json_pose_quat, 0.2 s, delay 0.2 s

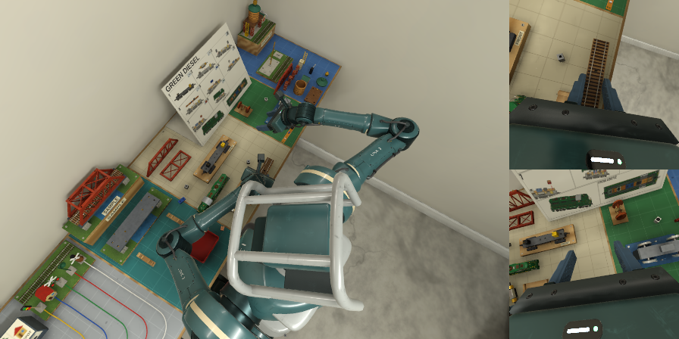R 386 -410 149, 64 8 -76, 13 -99 1, 70. L 265 -258 66, 14 -59 -80, -97 -23 -1, 31. Base. Camera 93 166 1057, 19 -39 -90, -77 -63 11
{"right": {"position": [0.386, -0.410, 0.149], "rotation": [0.019, -0.937, -0.063, -0.343], "gripper": 0.070}, "left": {"position": [0.265, -0.258, 0.066], "rotation": [0.197, 0.742, -0.590, 0.252], "gripper": 0.031}, "base": [0.000, 0.000, 0.000]}

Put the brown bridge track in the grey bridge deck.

{"left": {"position": [0.282, -0.228, 0.079], "rotation": [0.197, 0.740, -0.591, 0.252], "gripper": 0.025}}
